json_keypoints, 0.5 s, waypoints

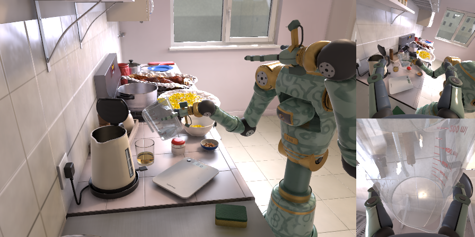R 385 -373 1116, 77 -59 -23, 62 78 5, 83, tips 0 -56 93, 0 56 93. L 368 119 1434, -7 -100 -7, -99 5 16, 83, tips 0 50 96, 0 -49 97. Camera 826 558 1531, -44 -81 -39, -88 47 -1
{"right": {"points": [293.0, -301.8, 1144.0, 353.4, -413.6, 1113.6, 417.4, -332.8, 1119.1], "thumb": [0.0, -55.9, 92.7], "index": [0.0, 55.6, 92.8]}, "left": {"points": [376.1, 238.5, 1442.1, 317.3, 121.9, 1442.0, 419.0, 116.3, 1425.4], "thumb": [0.0, 49.7, 96.4], "index": [0.0, -49.4, 96.7]}}

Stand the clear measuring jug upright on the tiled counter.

{"right": {"points": [274.9, -402.2, 1097.7, 333.0, -515.9, 1070.2, 398.2, -435.9, 1071.1], "thumb": [0.0, -40.5, 98.4], "index": [0.0, 29.2, 100.3]}, "left": {"points": [376.0, 238.1, 1442.2, 317.2, 121.4, 1442.0, 418.9, 115.9, 1425.5]}}
